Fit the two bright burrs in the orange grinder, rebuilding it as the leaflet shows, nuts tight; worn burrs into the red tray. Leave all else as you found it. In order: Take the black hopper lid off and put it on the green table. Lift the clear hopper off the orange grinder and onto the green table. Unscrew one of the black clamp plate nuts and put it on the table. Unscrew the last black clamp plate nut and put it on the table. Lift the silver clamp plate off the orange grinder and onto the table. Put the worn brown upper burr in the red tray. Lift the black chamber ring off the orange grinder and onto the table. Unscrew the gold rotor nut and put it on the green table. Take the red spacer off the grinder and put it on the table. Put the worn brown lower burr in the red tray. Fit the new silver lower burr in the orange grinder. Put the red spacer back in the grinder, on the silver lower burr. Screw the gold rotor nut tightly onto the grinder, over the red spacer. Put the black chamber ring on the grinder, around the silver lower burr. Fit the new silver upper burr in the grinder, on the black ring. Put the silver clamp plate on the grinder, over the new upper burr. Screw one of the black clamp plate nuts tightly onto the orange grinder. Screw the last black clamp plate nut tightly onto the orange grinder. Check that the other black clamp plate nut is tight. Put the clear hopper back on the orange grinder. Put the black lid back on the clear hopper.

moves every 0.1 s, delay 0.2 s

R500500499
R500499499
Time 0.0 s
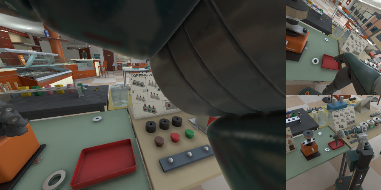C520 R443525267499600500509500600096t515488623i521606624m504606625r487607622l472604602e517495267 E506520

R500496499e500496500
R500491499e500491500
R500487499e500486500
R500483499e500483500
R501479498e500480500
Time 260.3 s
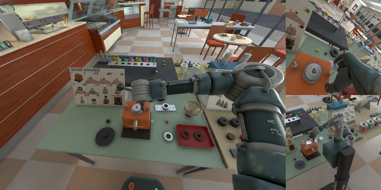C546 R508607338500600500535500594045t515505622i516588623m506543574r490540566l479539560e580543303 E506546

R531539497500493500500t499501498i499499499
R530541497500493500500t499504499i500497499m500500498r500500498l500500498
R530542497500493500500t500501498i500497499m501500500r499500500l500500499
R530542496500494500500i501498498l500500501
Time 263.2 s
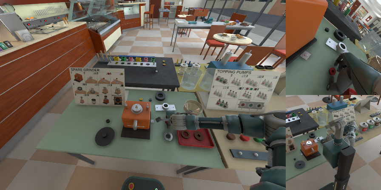C546 R546657335500600500509500600022t516521607i517573608m506543575r490540566l478539560e608567279 E506546

R499505499
R499499499
Ri499501501
hold
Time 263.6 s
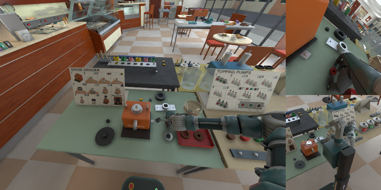C546 R546658336500600500509500600022t516521607i517572607m506543575r490540566l478539560e608568279 E506546

hold
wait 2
R499500498t500503500i500498500
R499499497t501508500i501492500
R499499497t501512500i501488500
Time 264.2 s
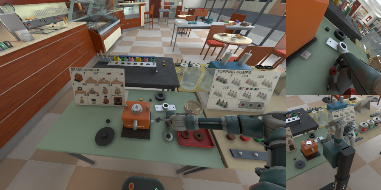C546 R546658335500600500509500600021t516522607i517573608m506543575r490540566l478539560e608568279 E506546

Rt500501499i500498499m500500499r500500499
Rt500502498i500498498m500500497r500500497l501500498
Rt501503497i501497497
Rm500500497r500500497l501501497
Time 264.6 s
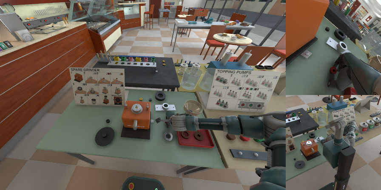C546 R546658335500600500509500600012t517528606i517566607m506543574r490540565l479539559e608568279 E506546

Rt501505499i501495499m500500497r500500497
Rm500500497r500500497l501500497
R499498499t500505499m500500497r500500497l500500498
R499491500t500506498i500495498m500500497r500500497l500500498
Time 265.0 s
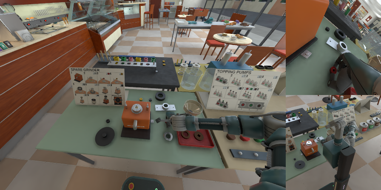C546 R546658335500600500509500600009t518530606i518565607m506543570r490540562l479540556e608568279 E506546

R498481501m500500497l500500498
R494467502i501494498m500500497r500501497l500501498
R489457501e501477502
R480452501m500501497l500501498e496476508
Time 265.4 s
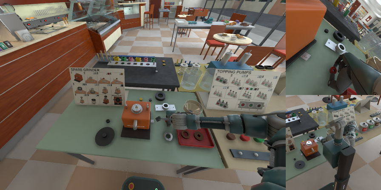C546 R545653335500600500509500600009t517530606i518565607m506543566r490540559l479540554e609566278 E506546

R472452501500500499500e491477514
R468453501r500501499l500501499e487479518
R467453501
R467454501
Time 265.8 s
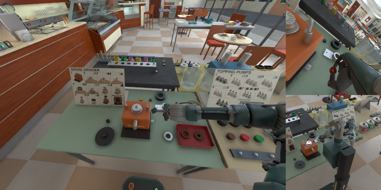C546 R537634336500600500509500600009t517530606i518565607m506544563r490541557l478541552e607557281 E506546

R467454501m500501500r499502499e480475518
R467454502e479472517
R465457502e474475518
R460467502e469481521
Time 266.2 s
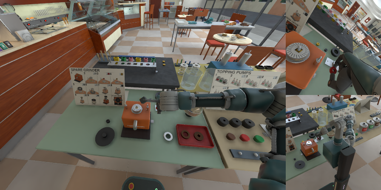C546 R522613337500600500509500600010t517530606i518565607m506545563r490543556l478542551e598545291 E506546

R454479502e461488525
R451490503e456494526
R452498502e458499523
R462508501e464506518
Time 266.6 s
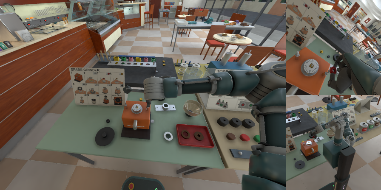C546 R505603338500600500509500600010t517530606i518565607m506545563r490543556l478542551e583539300 E506546

R474516500e477509512
R487519500
R495517500
R498510499
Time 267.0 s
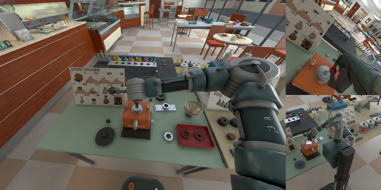C546 R494607339500600500509500600010t517530606i518565607m506545563r490543556l478542551e573540305 E506546

hold
hold
hold
hold
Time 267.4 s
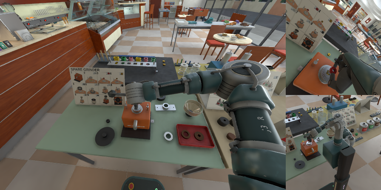C546 R493610339500600500509500600010t517530606i518565607m506545563r490543556l478542551e571543306 E506546

R500500499
hold
R500502499
R499504499
R499505499
R499505499
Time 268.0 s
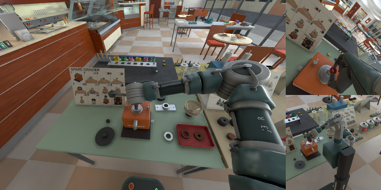C546 R494611339500600500509500600010t517530606i518565607m506545563r490543556l478542551e572543306 E506546

R499505499
R499505499
R499505499
R499505499
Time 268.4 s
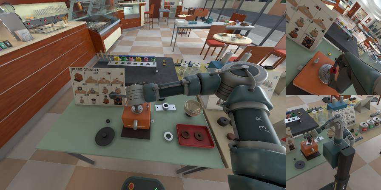C546 R494613339500600500509500600010t517530606i518565607m506545563r490543556l478542551e571545307 E506546

R499505499
R499505499
R499505499
R499505499
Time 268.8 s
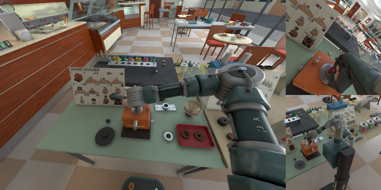C546 R494615339500600500509500600010t517530606i518565607m506545563r490543556l478542551e571546307 E506546

R499505499
R499505499
hold
hold
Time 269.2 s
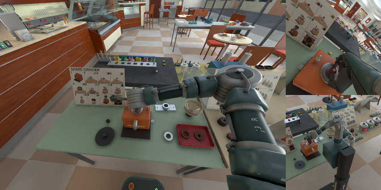C546 R494617339500600500509500600010t517530606i518565607m506545563r490543556l478542551e571548307 E506546

hold
Rt500503500i500497499
R499501499500501500500t501500500i500499500
Rt500499500i500501500
R499500499500500500500t500498500i500502500
R499497499t500497500i500503500
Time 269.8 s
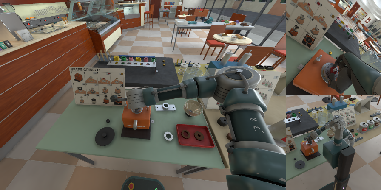C546 R494618339500600500510500599011t517530606i518565607m506545563r490543556l478542551e571548307 E506546

R499493499t500496500i500503500
R499489499t499493500i499506500m500499504r500498504l501498502
R499487499m500500506r500499504l500499503e499490499
R499488499m500500506r500498507l501498506
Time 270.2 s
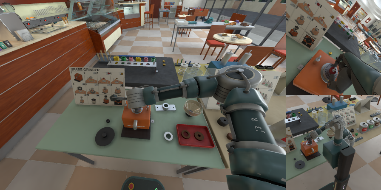C546 R494615339500600500510500600017t517525606i517569607m506545564r490543556l478541552e571547307 E506546

R499490499m500500506
R499494499m500499505r500500504l500500503
Rm500499504r500500502l500500502
Rr500500502l500500502
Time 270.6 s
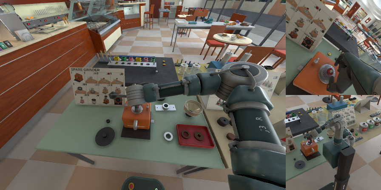C546 R494612339500600500510500600022t516521606i517573607m506544572r490541563l479539557e572544306 E506546

hold
Rm500500501
Rt501498504i499504506
Rt501490514i498514515
Rt502478517i498525516r500500501
Rt501472513i500527509
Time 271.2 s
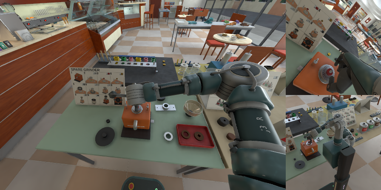C546 R494611339500600500510500600025t517520608i516575611m506544574r490541565l478539559e572544306 E506546

Rt499477505r500499501
Rt497488500i501508499
Rt497495499
hold
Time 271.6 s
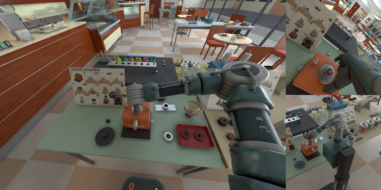C546 R494612339500600500510500600069t517490624i515605624m506544574r490540566l478539559e572544306 E506546

hold
hold
hold
R499489499t500509501i500489502
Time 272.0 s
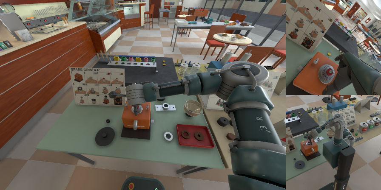C546 R494612339500600500510500600072t515488623i515606623m506544574r490540566l478539559e572544306 E506546

R499478501t500515501i500484502
R499473506500499499500t500515501i500483501
R500478513500498499500t500513500i500487500
R501489527500496500500t500513500i500488500e503495498
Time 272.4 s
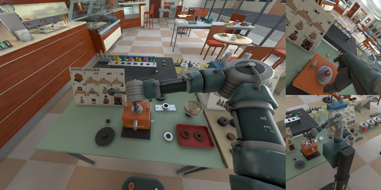C546 R494605340500600500509500600051t515501624i515591625m506544574r490540566l478539559e572540306 E506546

R503501539500494500500t500514500i500487500e504502499
R504512548500493500500t500513500i500489500e500512502
R504520550500492500500t500502500i500498500e497518504
R504526549501491501500t500505499i500495499m500500498r500501498l501500499e495521505
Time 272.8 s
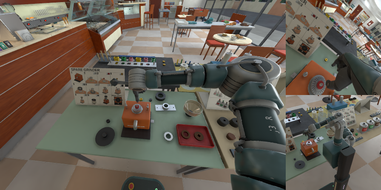C546 R495604354501600500502500600028t515516624i515576625m506544574r490540566l478539559e573541306 E506546

R503530547501491501500t500501500i500498500m500499500r500501500l501500500
R503537540501492500500t500503500m500499500
R502544533501494500500m500500501r500500501
R501550527501496500500t500506499i500494499m500501499r500500499l500500499e486532504
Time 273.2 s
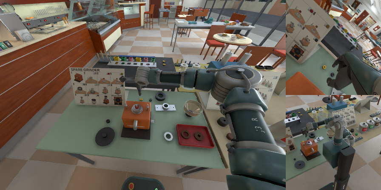C546 R497616373500600499490501599024t515519624i515573625m506543574r490541566l479540559e570550308 E506546

R501551523501497501500t500501500i500499500m500501500r500499500l500499500e482532505
R501548520501497501500t500505499i500495499m500500499r500500499e484530502
R501542517501498500500t500499501i500503501m500500501r500500501l500500501e482528502
R500532512501498500500
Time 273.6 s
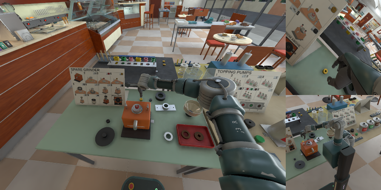C546 R498635384500600499484501599019t515522624i515570625m506544573r490540566l479539559e563562309 E506546

R499521508
R499510504t500499500
hold
hold
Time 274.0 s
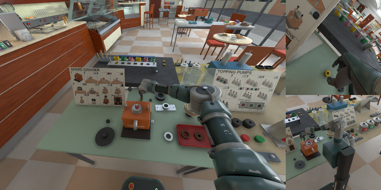C546 R499645388500600500483500598021t515522625i515573626m506544574r490540566l479539560e559568309 E506546

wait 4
R499500498
hold
hold
hold
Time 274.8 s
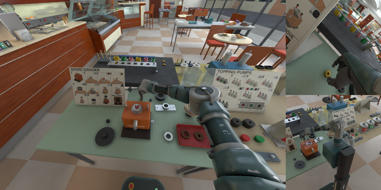C546 R499645388500600500483500598022t515521624i515573626m506544574r490540566l479539560e559568309 E506546

R500500499
R501502500
R501504500
R500505500
R499505499
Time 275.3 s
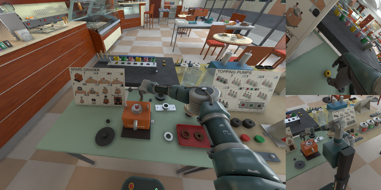C546 R499646388500600500483500599022t515521624i515573626m506544574r490540566l479539560e559569309 E506546

R499505499
R499505499
R499505499
R499506499
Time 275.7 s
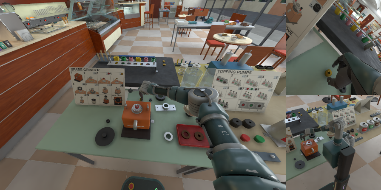C546 R499649389500600500483500598022t515521624i515573626m506544574r490540566l479539560e558571309 E506546

R499506499
R499505499
R500505499
R500505499
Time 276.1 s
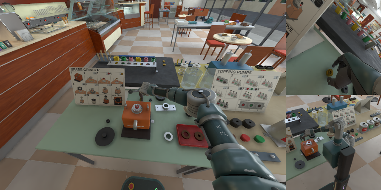C546 R499651388500600500483500598022t515521624i515573626m506544574r490540566l479539560e558572309 E506546

R499505499
R499505499
R499505499
R499499498
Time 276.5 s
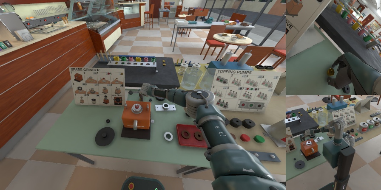C546 R499653389500600500483500598021t515521624i515572626m506544574r490540566l479539560e557574309 E506546

R499499498
Ri499500500
hold
hold
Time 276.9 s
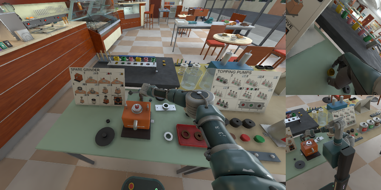C546 R499653389500600500483500598022t515521624i515572626m506544574r490540566l479539560e557574309 E506546

hold
Rt500503500i500496500
Rt500508500i500490500
R500499499t500512500i501487500
Rt500502500i501496499
Rt501508498i502491497m500500499r500500498l500500499
Rt501514496i502485495m500500497r500500497l501500497
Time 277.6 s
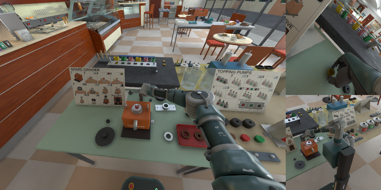C546 R499653389500600500483500598011t515528625i515565626m506544574r490540566l479539560e557574309 E506546

R499498499t502520494i503482494
R499490498m500500497r500500497
R499481497500499500500i503483494m500500497r500500497l501500498
R499469494500493500500m500500497l501500498
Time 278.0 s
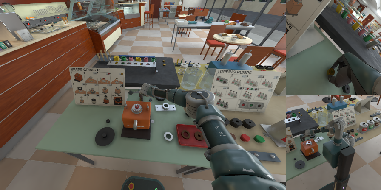C546 R499653388500600500483500598009t515529624i516563625m506544572r490540564l479539557e558573308 E506546

R498461489500485500500m500500497r500500497l500500498
R497461482500473500500m500500497r500500497l500500498e527476496
R496467477500464500500e524477496
R497474477500460500500m500500497r500501497l500501498e520487495
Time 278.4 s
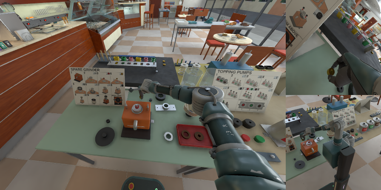C546 R499640386500600500469500595009t515529624i517563625m507544568r490540561l479539555e566565308 E506546

R496477479500459500500
R496479480500459501500t503519494m500500497l500501498
R496479480500457501500
R497479479499454500500m500501498r500501499l500501499
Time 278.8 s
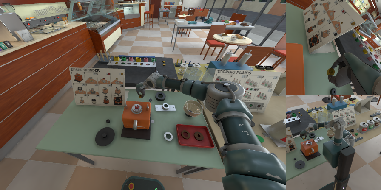C546 R498630377501600501424500564009t515529624i516563625m507544565r490541558l479540553e573563306 E506546

R496479479499452500500
R495479479499451501500e475503508
R496480479499450501500r499501499e468497510
R496480479500450500500e462492512
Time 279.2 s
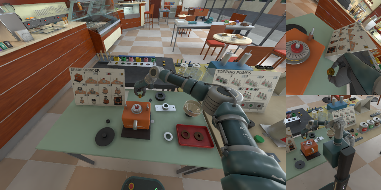C546 R497621369501600501400501506010t516529624i516563625m507545563r490542557l478541551e569566307 E506546

R496481479500451500500e458488512
R496482479499451499500e454486509
R497483479499451499500e453485508
R496484478499450499500e456486504
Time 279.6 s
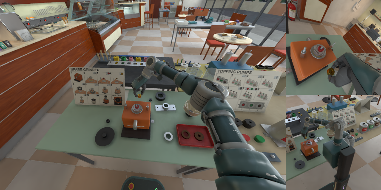C546 R496613361500600501419500441010t516529624i516563625m507545563r490542556l478541551e555561311 E506546

R497484478499450499500e462486501
R497484477499451499500e469485501
R497484477499451499500
R497485475500451499500e481463499
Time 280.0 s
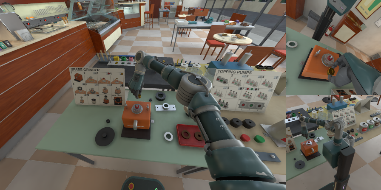C546 R495606353499600501475501403010t516529624i516563625m507545563r490542556l478541551e542555312 E506546

R497485473500451499500e487458497
R498488473499454499500e492466496
R498498477499464499500e497486498
R498508483499475499500
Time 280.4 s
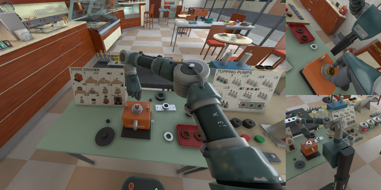C546 R494600344500600501543501410010t516529624i516563625m507545563r490542556l478541551e538540311 E506546

R498514490500487500500e502512502
R499514495500495500500e502514502
R500509498e500511502
hold
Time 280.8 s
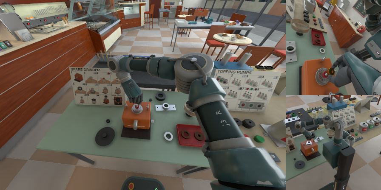C546 R493604338500600500569500427010t516529624i516563625m507545563r490542556l478541551e539542311 E506546

R499499499500500500500t504519494r500501500
hold
hold
R498500499
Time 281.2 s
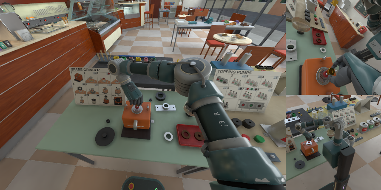C546 R493605338500600500569500427010t517529624i516563625m507545563r490543556l478541551e539544311 E506546

R497501499
R498503499
R499504499
R500504499
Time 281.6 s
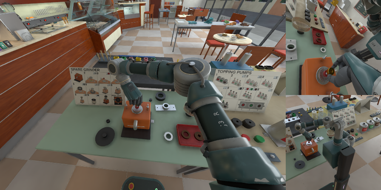C546 R492606338500600500569500427010t518529624i516563625m507545563r490543556l478541551e538544311 E506546

R499504498t500519494
R499504498e500509501
R500505498e500508501
R500505499e500505500
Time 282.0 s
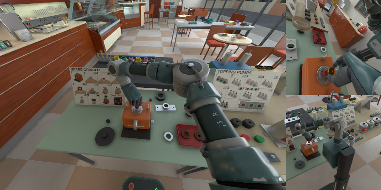C546 R492608338500600500569500427010t517529624i516563625m507545563r490543556l478541551e538546312 E506546

R500504499e499502500
R499504499e499504500
R499504499
hold
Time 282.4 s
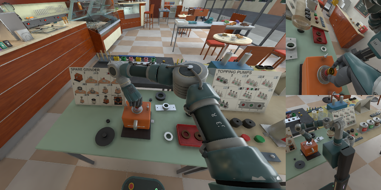C546 R492609338500600500569500427010t517529624i516563625m507545563r490543556l478541551e538547312 E506546

hold
R499502499500511500500e502511501
R499502499500525500500
R499502500500541500500
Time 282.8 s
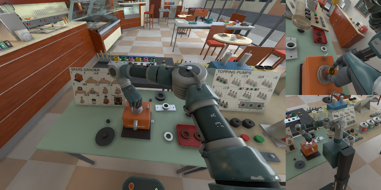C546 R492610338500600500568500427009t517530624i516563625m507545563r490543556l478541551e538549312 E506546

R499502501500551500500
R499502501500557500500
R499501501500559500500
R500501501500559500500e548498494
